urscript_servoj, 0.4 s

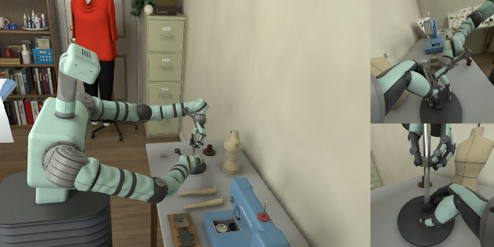R joints 72 10 -65 56 61 -24 66, 585 188 28, -11 71 -70, 96 27 12, 46, tips 13 11 104, 18 69 105, 3 70 105. L joints 72 35 -20 41 137 -126 4, 585 194 128, -49 -24 -84, -41 91 -2, 12, tips 17 -26 104, 18 -48 103, 4 -53 105. Torso joints 207. Base. Camera 231 -1056 860, 22 88 -43, 98 -21 6
servoj([1.2547, 0.1676, -1.1284, 0.9845, 1.0699, -0.4222, 1.1468]) # right
rq_move(110) # right
set_thumb([0.013, 0.011, 0.104]) # right
set_index([0.018, 0.069, 0.105]) # right
set_middle([0.003, 0.070, 0.105]) # right
servoj([1.2530, 0.6045, -0.3476, 0.7138, 2.3898, -2.1920, 0.0663]) # left
rq_move(217) # left
set_thumb([0.017, -0.026, 0.104]) # left
set_index([0.018, -0.048, 0.103]) # left
set_middle([0.004, -0.053, 0.105]) # left
set_torso([0.207])
set_base([0.000, 0.000, 0.0000])

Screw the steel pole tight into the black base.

servoj([1.2524, 0.1650, -1.1337, 0.9766, 1.0782, -0.4258, 1.1439]) # right
rq_move(114) # right
set_thumb([0.009, 0.008, 0.104]) # right
set_middle([0.002, 0.062, 0.104]) # right
servoj([1.2917, 0.5953, -0.3581, 0.6469, 2.3859, -2.2137, 0.0563]) # left
rq_move(201) # left
set_thumb([0.017, -0.023, 0.104]) # left
set_index([0.018, -0.051, 0.103]) # left
set_middle([0.004, -0.056, 0.104]) # left
set_base([0.000, 0.000, -0.0001])
